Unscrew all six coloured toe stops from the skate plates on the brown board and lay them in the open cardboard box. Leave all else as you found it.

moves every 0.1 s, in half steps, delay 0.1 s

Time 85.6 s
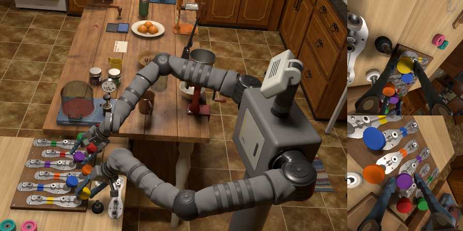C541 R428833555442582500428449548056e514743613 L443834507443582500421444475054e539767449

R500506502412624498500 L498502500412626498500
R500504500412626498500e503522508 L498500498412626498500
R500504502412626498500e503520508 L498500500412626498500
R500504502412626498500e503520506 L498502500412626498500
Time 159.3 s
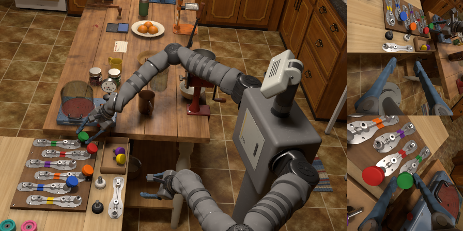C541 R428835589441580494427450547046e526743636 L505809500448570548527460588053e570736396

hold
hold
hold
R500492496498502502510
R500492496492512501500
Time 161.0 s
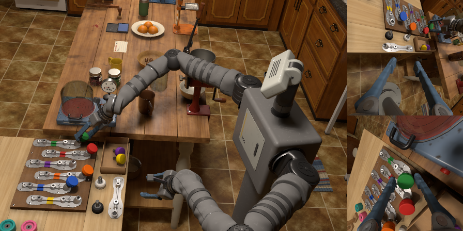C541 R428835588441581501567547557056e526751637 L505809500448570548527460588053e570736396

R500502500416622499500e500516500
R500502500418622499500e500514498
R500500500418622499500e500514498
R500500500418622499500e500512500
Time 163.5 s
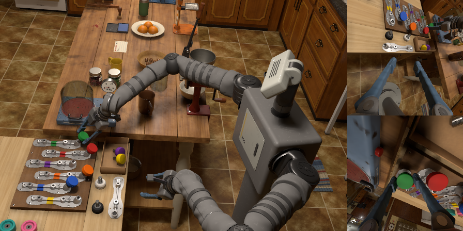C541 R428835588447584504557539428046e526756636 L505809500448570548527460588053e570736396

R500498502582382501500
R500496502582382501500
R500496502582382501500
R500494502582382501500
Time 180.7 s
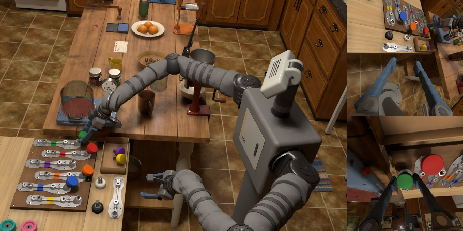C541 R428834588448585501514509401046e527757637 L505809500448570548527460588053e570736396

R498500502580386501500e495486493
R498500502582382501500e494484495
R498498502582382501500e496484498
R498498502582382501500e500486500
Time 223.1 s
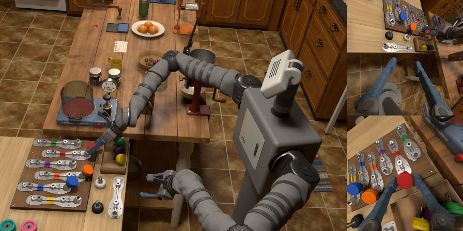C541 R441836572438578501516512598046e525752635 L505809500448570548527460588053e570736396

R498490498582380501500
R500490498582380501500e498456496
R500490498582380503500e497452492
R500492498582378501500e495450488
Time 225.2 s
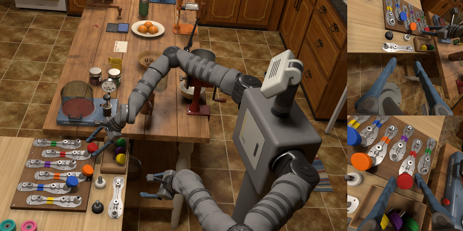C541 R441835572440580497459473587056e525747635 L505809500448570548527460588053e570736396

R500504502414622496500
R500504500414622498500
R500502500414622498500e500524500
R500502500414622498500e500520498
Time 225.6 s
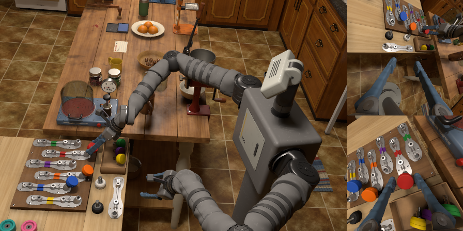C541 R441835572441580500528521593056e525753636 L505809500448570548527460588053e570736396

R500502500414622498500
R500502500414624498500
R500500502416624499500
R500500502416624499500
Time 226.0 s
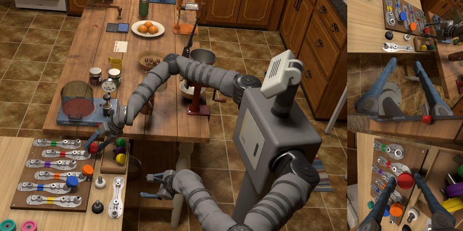C541 R441836572442581501577555532056e526757636 L505809500448570548527460588053e570736396

R500500500416624499500
R500500500416624499500e502516498
R500502500416624499500e502514500
R500500500416624497500e504512500
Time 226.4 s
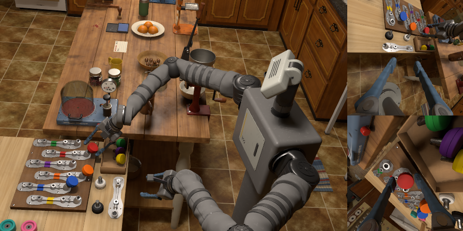C541 R441836572444583502570549448056e526761635 L505809500448570548527460588053e570736396

R502502498416622497500e506516503
R500500498414622494500e507516507
R500500500418616495500
R500500500442584497500
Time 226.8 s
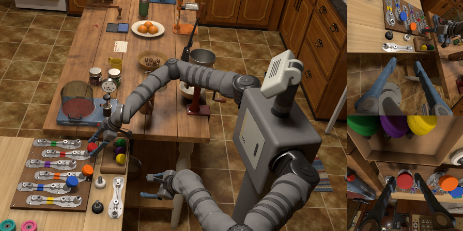C541 R441836572447585500513508401056e527764636 L505809500448570548527460588053e570736396

hold
hold
hold
R500500500498500500500
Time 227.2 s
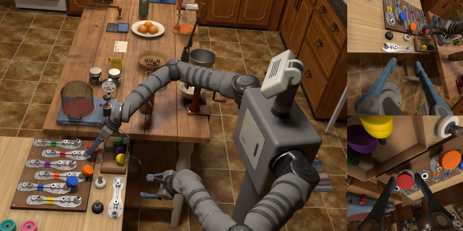C541 R441836572448585498476483404056e528765636 L505809500448570548527460588053e570736396

hold
hold
hold
R500500500502498500481
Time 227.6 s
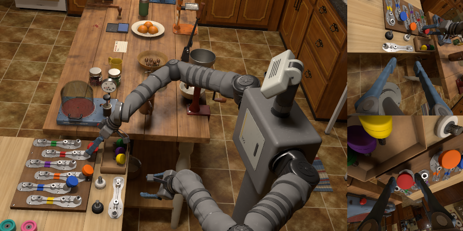C541 R441836572448585497476482405056e528765637 L505809500448570548527460588053e570736396

R500500500504494500500
R500500500510486501500
R500498500520472500500
R500498500540442502500
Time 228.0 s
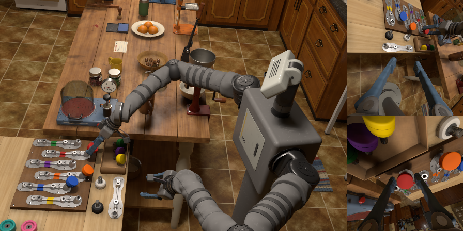C541 R441836572448585498481486403051e528765637 L505809500448570548527460588053e570736396

R500500500562412501500
R500498500576392501500
R500498502582384501500e489478489
R500498502584382501500e491476491
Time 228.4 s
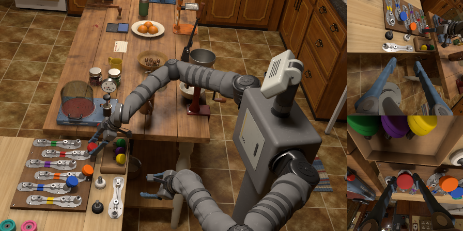C541 R441836572448585502530520407046e527764635 L505809500448570548527460588053e570736396

R500498502584380501500e493478493
R498498502584380501500e494482495
R498496502584380501500e496482500
R498496502584380501500e498480502
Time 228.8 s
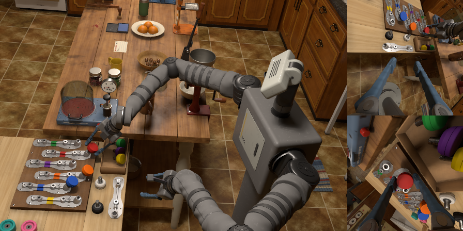C541 R441836572445583505577554466046e525760634 L505809500448570548527460588053e570736396

R498496502584380501500e500480504
R498494502584382501500e501478506
R498494502584382501500e503478508
R498494502584380503500e503474508
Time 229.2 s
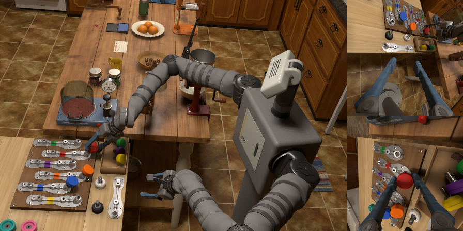C541 R441836572441580505572550549046e525757634 L505809500448570548527460588053e570736396

R498492500584380503500
R500492500584380503500
R500492500584380503500
R500492500584380501500
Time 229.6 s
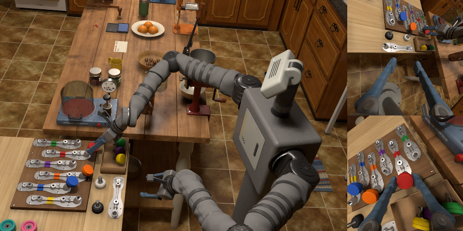C541 R441836572438578501517512598046e525753635 L505809500448570548527460588053e570736396

R500492498582380501500
R500492498582380501500
R502492498582380501500e497454494
R502492498582378501500
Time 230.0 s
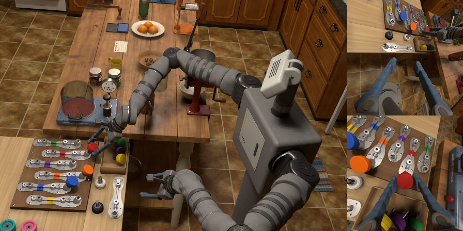C541 R441836572439579496450466580046e525748636 L505809500448570548527460588053e570736396

R502492498578386501500
R502492498556418501500
hold
R502492498510482501500
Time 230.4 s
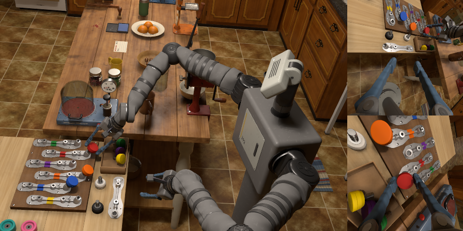C541 R441836572442581494420444521046e524741633 L505809500448570548527460588053e570736396

R502492498502494500500
hold
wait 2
R502492498498502500510
R502492498492512499500
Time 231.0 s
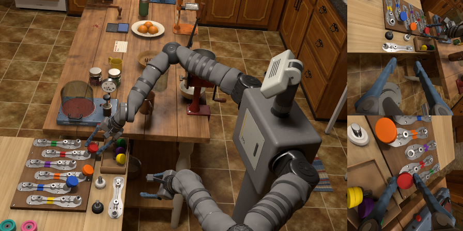C541 R441836572442581493419444516046e524740633 L505809500448570548527460588053e570736396

R502492498468546499500
R500492498444582499500
R504502502426610495500
R499508506420620495500
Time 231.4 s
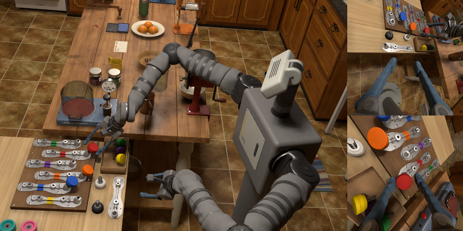C541 R441834571441580494425448541056e525742634 L505809500448570548527460588053e570736396

R500506504416622495500
R500504502416624497500e500530502
R500504502414624496500e500528500
R500504500414624496500e500526500
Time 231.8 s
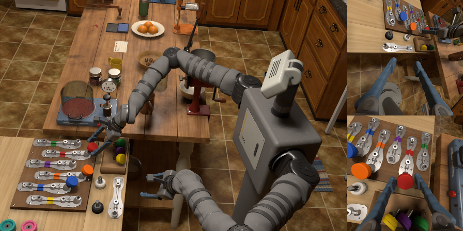C541 R441835572440580498476484596056e525748635 L505809500448570548527460588053e570736396

R500502500414622498500e502528500
R500504502414622498500e502526500
R500502502414622498500
R500502502414622498500
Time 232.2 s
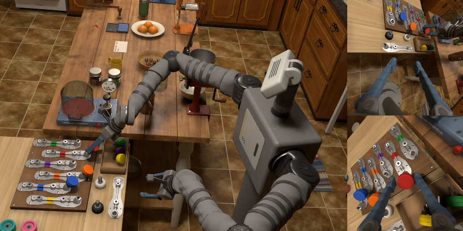C541 R441835572441581500545532583056e525753635 L505809500448570548527460588053e570736396

R500502500416622499500
R500502500416624499500
R500500500416624499500
R500500500416624499500e502518500
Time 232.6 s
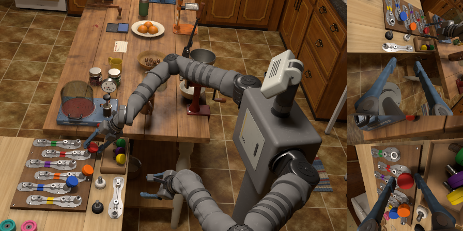C541 R441836572442582502581557511056e526757635 L505809500448570548527460588053e570736396

R502500500416624499500e502514500
R500500500416624499500e502514500
R500500500416624497500e504516502
R500500500416624497500e506516505
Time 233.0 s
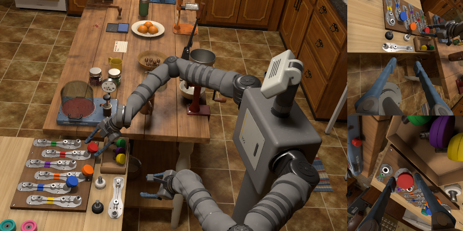C541 R441835572445583502559541431056e526760635 L505809500448570548527460588053e570736396

R502502500414622494500e507516507
R500500500418616495500
R500500500442582497500
R500500498468544499500
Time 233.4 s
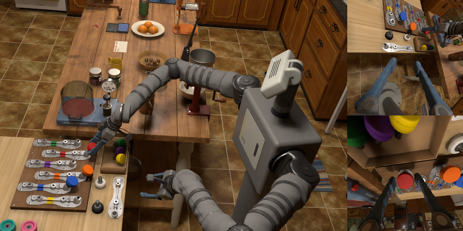C541 R441836572448585499495496400056e527763636 L505809500448570548527460588053e570736396

hold
hold
hold
hold
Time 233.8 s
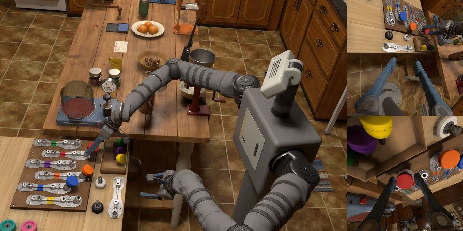C541 R441836572448585497476482405056e528764637 L505809500448570548527460588053e570736396

R500500500502498500480
R500500500504494500500
R500500500510486499500
R500500500520472500500
R500500500540442500500
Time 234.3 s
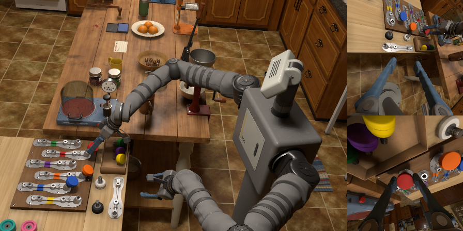C541 R441836572448585498481486403046e528764637 L505809500448570548527460588053e570736396

R500500500562412501500
R500500500576392501500
R500500502582384501500e489480489
R500498502584382501500e489478491
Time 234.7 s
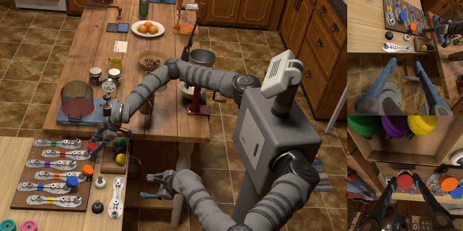C541 R441836572448585501530520407046e526763635 L505809500448570548527460588053e570736396

R498498502584380501500e491478493
R498498502584380501500e494482495
R498498502584380501500e496482498
R498496502584380501500e498482502
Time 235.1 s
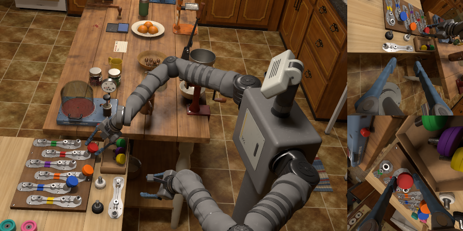C541 R441836572445583505577553466046e525759634 L505809500448570548527460588053e570736396

R498496502584380503500e500480504
R498496502584380503500
R498494502584380503500
R498494502584380503500
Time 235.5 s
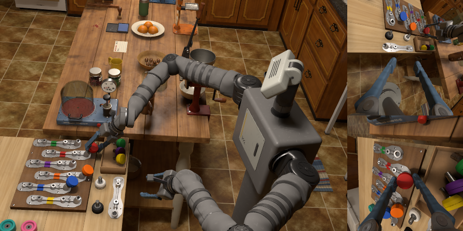C541 R441836572441580505571550549046e525756634 L505809500448570548527460588053e570736396

R498494500584380503500
R498492500582380503500
R500492500582380503500e503464506
R500492500582380503500
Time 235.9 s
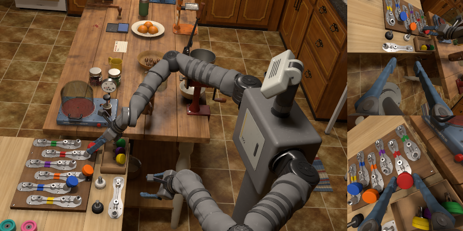C541 R441836572438579501517512598046e525753635 L505809500448570548527460588053e570736396

R500492498582380501500
R500492498582380501500
R500492498582380501500
R502492498582378501500
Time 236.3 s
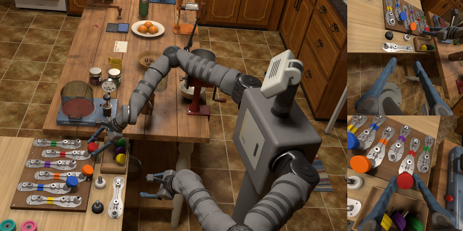C541 R441835572439579496451466580046e525746635 L505809500448570548527460588053e570736396

R502492498578384501500
R502492498556418501500
R502492498530456501500
hold
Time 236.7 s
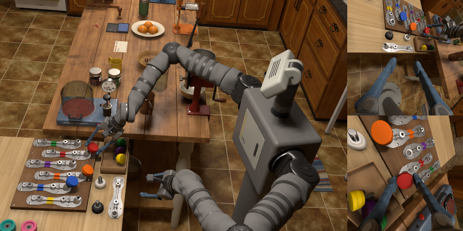C541 R441835572442581494420444521046e524740633 L505809500448570548527460588053e570736396

hold
R502492498500498500500
hold
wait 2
R502492498496502500510
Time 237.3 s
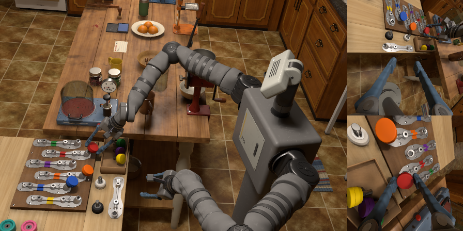C541 R441835572442581493419443516046e524740633 L505809500448570548527460588053e570736396

R502492498490512499500
R500492498468544499500
R500494498444582499500e503518508
R500494498426608497500
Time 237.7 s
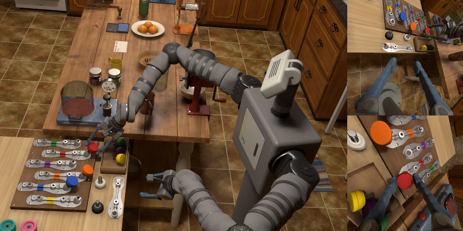C541 R441835572441580493423446533052e524741633 L505809500448570548527460588053e570736396

R504506504418620495500
R500506504416624495500
R500504504416624495500
R500504502416624497500
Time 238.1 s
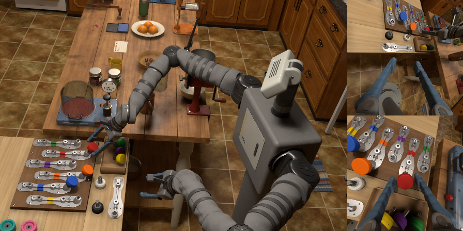C541 R441834572440580497467479592056e525746635 L505809500448570548527460588053e570736396

R500504502414622496500
R500504500414622498500e502526502
R500502502414622498500e502522500
R500502500414622498500e502522500
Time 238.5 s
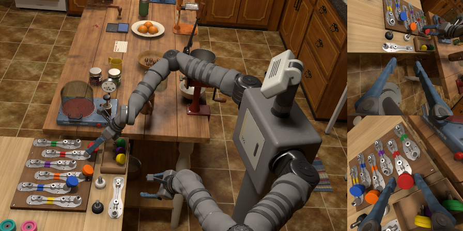C541 R441835572441580500537527589056e525751635 L505809500448570548527460588053e570736396

R500502500414622498500e502524500
R500502500414622498500e502524500
R500502500414624498500e502522500
R500502502416624499500
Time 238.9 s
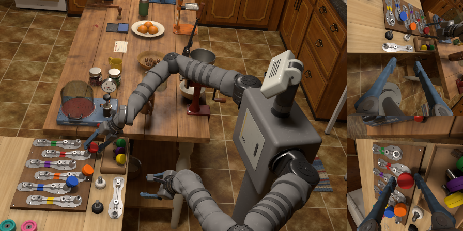C541 R441835572442582502580556522056e525755635 L505809500448570548527460588053e570736396

R500500502416624499500
R500500500416624499500
R502500500416624497500
R500500500416624497500e504514502
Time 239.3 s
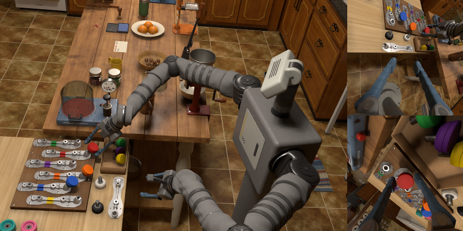C541 R441835572444583502565545439056e526759635 L505809500448570548527460588053e570736396

R502502500416624497500e504512504
R500500498416622497500
R500500498418616495500
R500500500442582497500
